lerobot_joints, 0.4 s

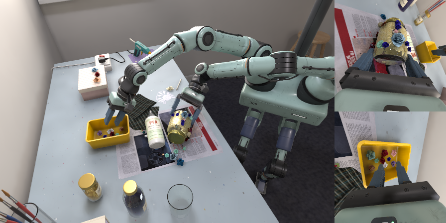R joints 36 40 12 49 -29 38 103, 508 -595 86, 48 -34 -81, 66 -46 59, 34. L joints -52 80 29 62 67 -76 140, 333 -365 49, 84 -7 -54, 21 -87 45, 87. Torso joints 209. Camera 890 -106 679, -62 -37 -69, -47 88 -5
{"right_j1.pos": 35.6, "right_j2.pos": 39.6, "right_j3.pos": 11.6, "right_j4.pos": 48.6, "right_j5.pos": -28.7, "right_j6.pos": 38.5, "right_j7.pos": 102.7, "right_grip.pos": 37, "left_j1.pos": -51.7, "left_j2.pos": 80.2, "left_j3.pos": 29.0, "left_j4.pos": 61.8, "left_j5.pos": 66.7, "left_j6.pos": -76.1, "left_j7.pos": 140.2, "left_grip.pos": 93, "t1.pos": 208.6}

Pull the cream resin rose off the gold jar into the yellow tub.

{"right_j1.pos": 33.6, "right_j2.pos": 33.9, "right_j3.pos": 10.2, "right_j4.pos": 55.1, "right_j5.pos": -29.5, "right_j6.pos": 38.4, "right_j7.pos": 105.5, "right_grip.pos": 37, "left_j1.pos": -51.7, "left_j2.pos": 80.2, "left_j3.pos": 29.0, "left_j4.pos": 61.9, "left_j5.pos": 66.7, "left_j6.pos": -76.1, "left_j7.pos": 140.2, "left_grip.pos": 82, "t1.pos": 208.6}
